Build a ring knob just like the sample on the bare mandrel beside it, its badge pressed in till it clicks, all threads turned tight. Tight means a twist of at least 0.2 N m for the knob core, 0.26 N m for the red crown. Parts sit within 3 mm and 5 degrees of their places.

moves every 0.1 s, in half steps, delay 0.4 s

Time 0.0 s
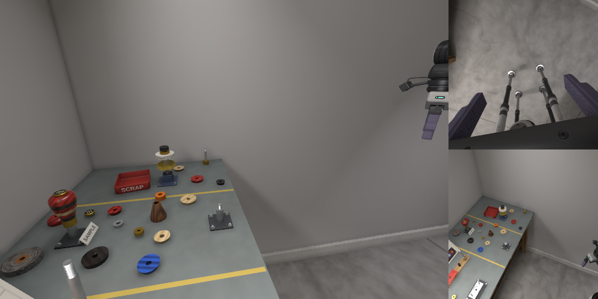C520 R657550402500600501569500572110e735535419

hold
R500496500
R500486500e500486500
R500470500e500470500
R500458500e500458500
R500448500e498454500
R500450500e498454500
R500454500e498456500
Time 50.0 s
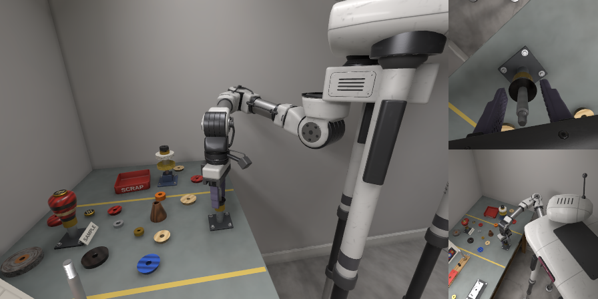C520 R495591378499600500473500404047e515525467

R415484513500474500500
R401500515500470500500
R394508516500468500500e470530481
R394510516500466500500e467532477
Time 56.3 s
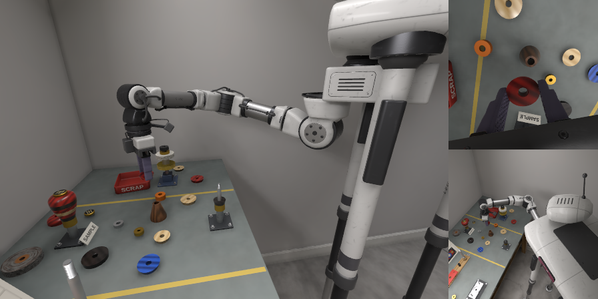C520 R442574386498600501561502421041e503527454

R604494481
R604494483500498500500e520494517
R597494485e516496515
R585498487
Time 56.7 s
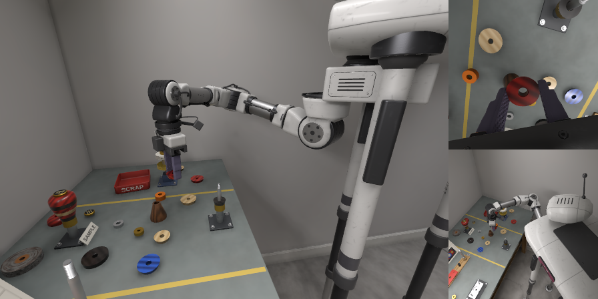C520 R467572383498600501561501421041e511524463

R560506489
R535512493
R515510496
hold
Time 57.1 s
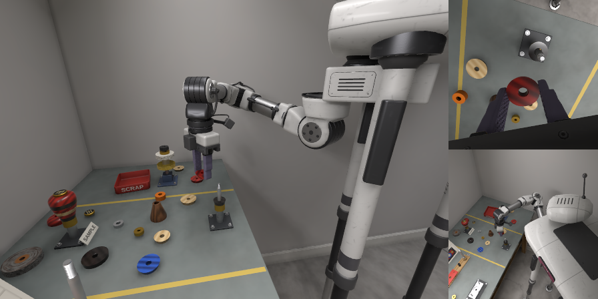C520 R486571380498600501562502422041e514522466

hold
hold
R500514498
R501530496
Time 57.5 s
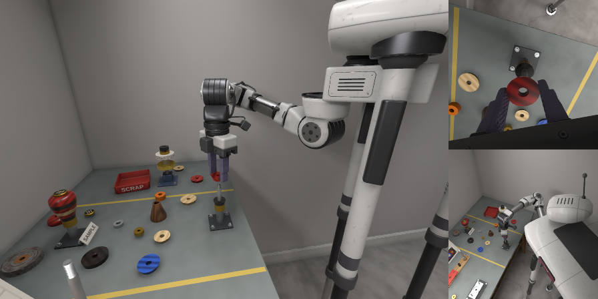C520 R495572378499600500562501422041e515522466

R501538496
R498538498
R498548500
R500556500
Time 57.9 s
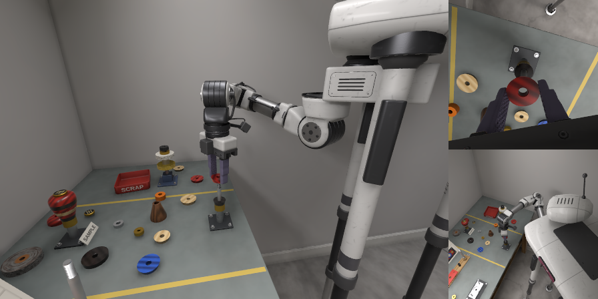C520 R495575378499600500562501422041e515523466

R500548500498502500500
R500532500500502500512
R500516500500500500500
hold
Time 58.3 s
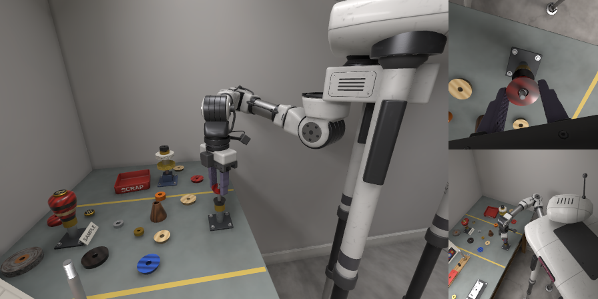C520 R495584377499600500562501422042e514526466

hold
hold
hold
R500480500
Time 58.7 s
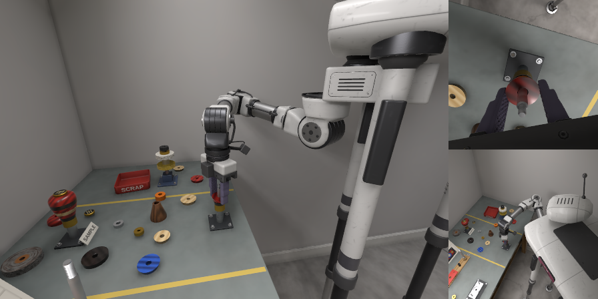C520 R495589377499600500562500421050e513529467

R500456502500500500512
R497432506e508476501
R493424517
R481446546500498500500
R468476574
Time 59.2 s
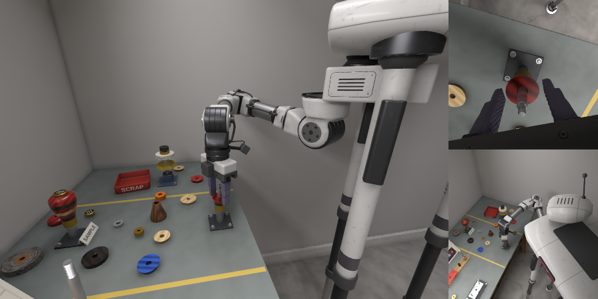C520 R495588377499600500562501422054e514529467

R461498593500496498500
R456508601
R456510603502496500500
R456510603502496500500
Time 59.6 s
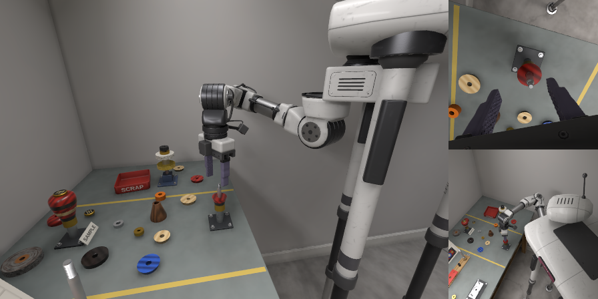C520 R493574382498600500562501422066e518524469

R456510603500496500500e560496529
R454510602500496500500e553488522
R456508603502496500500e540498516
R456510601502496502500e530510513
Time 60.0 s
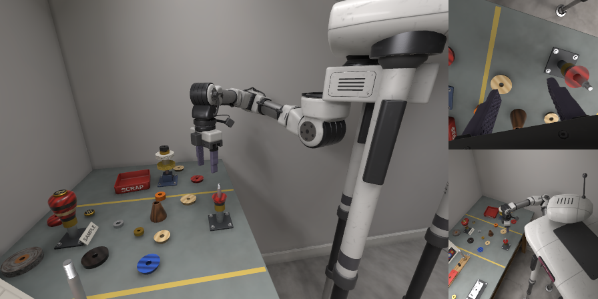C520 R484575403499600500564500423066e531529480

R454510602500496502500
R452510600500496500500
R449510597
R445510595502498500500
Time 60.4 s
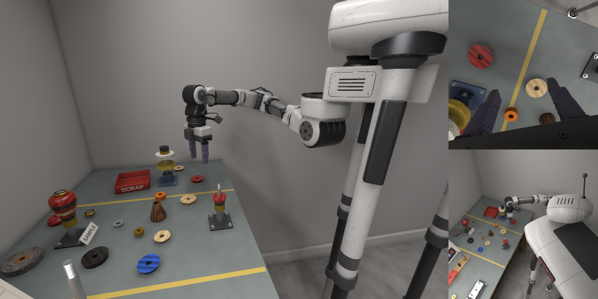C520 R475577425500600500567500425066e542530485

R439508592
R434510589500498502500
R428516584
R430528574
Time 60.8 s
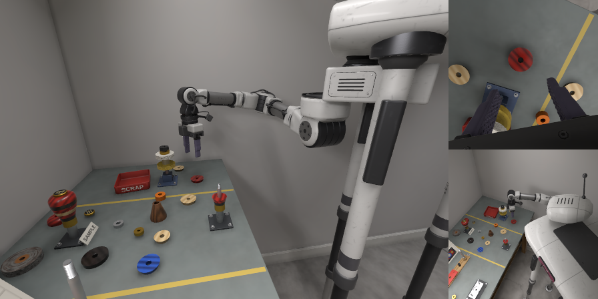C520 R464579447500600500568500427066e546532486

R443552554
R460570534
R479564517
R491544505
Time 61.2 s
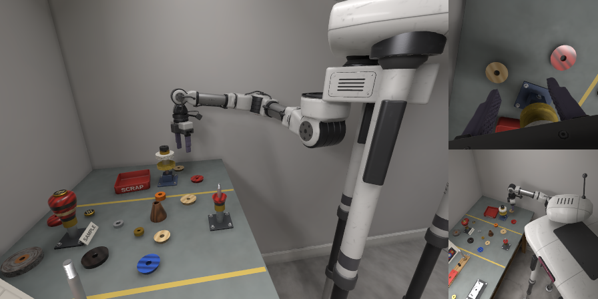C520 R451581466500600500569500428066e540534484

R498520498
hold
hold
hold
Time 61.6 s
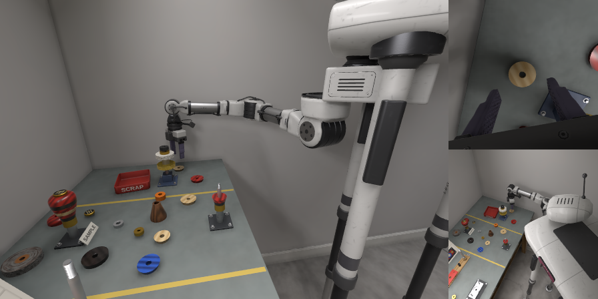C520 R442595476500600500569501428066e533540482

R498518500
R498536500
R498550500
R500552500
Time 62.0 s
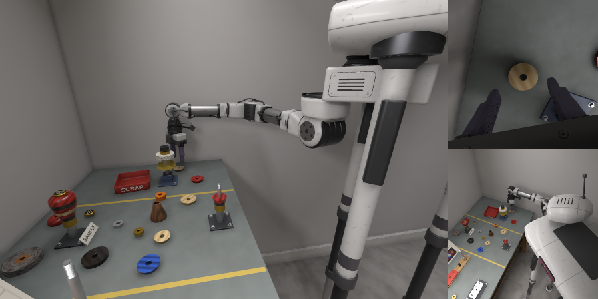C520 R442596475499600501569501428066e533541482

R500544500
R500530500
R500514500
R500504500
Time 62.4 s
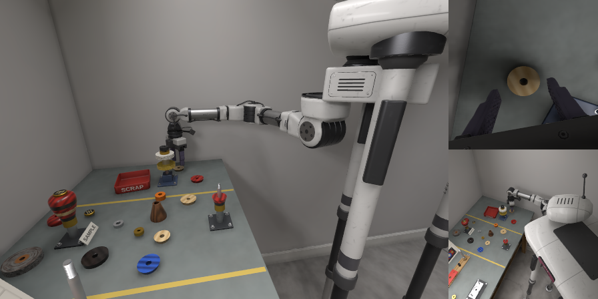C520 R442604475499600501569501428066e533545482

hold
R500500500502500500477
hold
hold
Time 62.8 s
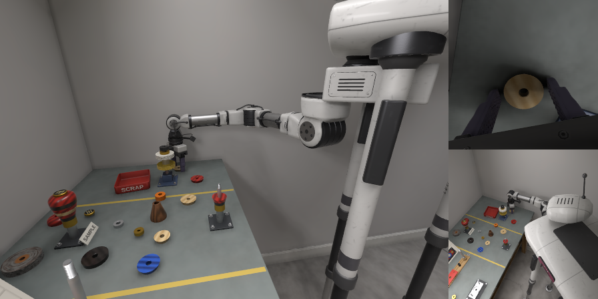C520 R442610475499600501570501428066e533547482

hold
hold
hold
hold
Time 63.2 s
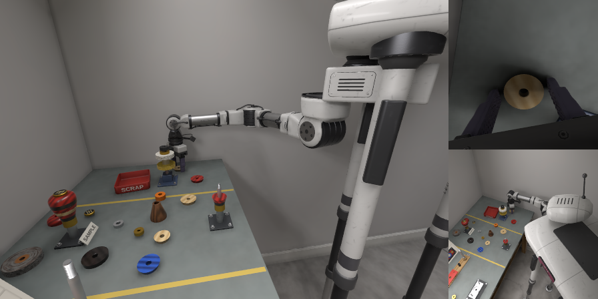C520 R442610475499600501570502428066e533547482

hold
hold
R500500500498500500490
hold
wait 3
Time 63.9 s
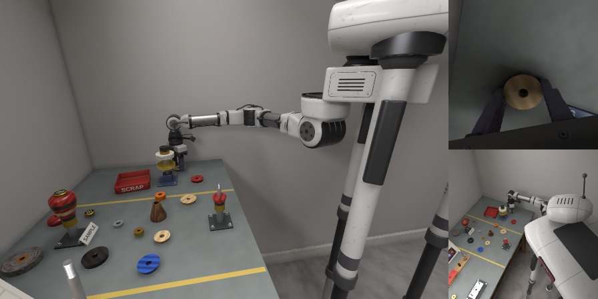C520 R442610475499600501570502428049e533547482

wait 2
R500480498
R500454498
R500426500
R505406497e498458500
R512396488e504452501
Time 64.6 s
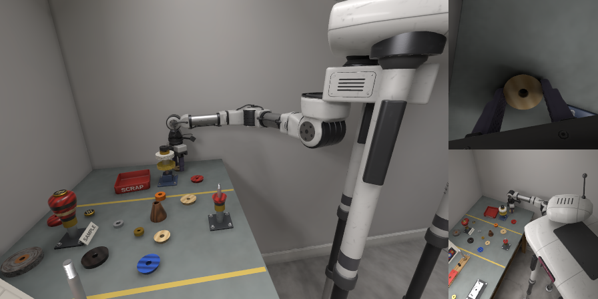C520 R442610475499600501570501428049e533547482

R526402474e514452504
R545424454e532466513
R562450437
R568474423500498498500
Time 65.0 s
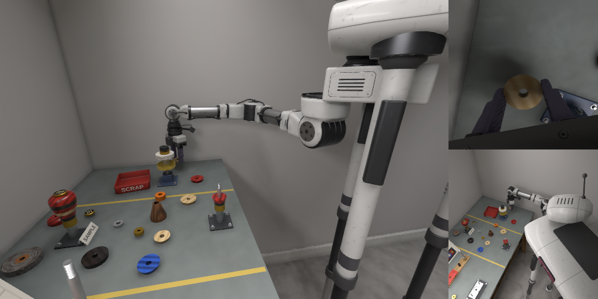C520 R442595475499600501569501428049e533540482

R568488413
R565492409
R559490404500498500500
R554490401500496500500
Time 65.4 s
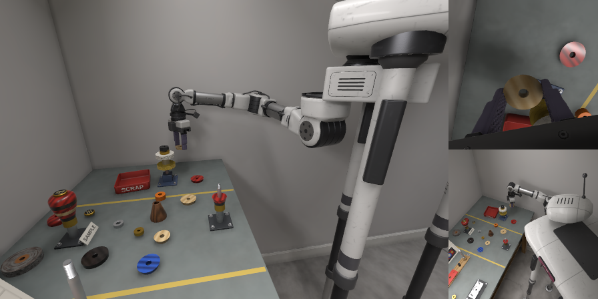C520 R451579466498600501569502428049e540533484

R550492398498496498500
R546492398498496498500
R544492397498496500500
R544492397498496500500
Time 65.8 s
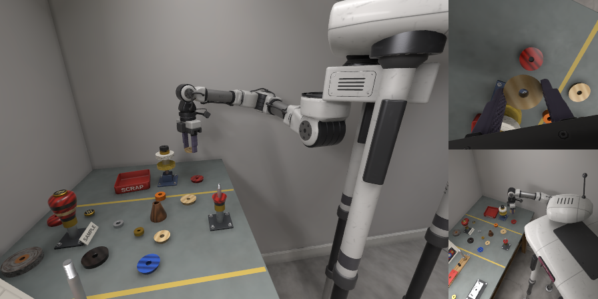C520 R465576446499600502570502429049e546530486

R544492397498496500500e461488480
R544490395498496500500e453486475
R544490397498496500500e446484468
R544490397500496500500
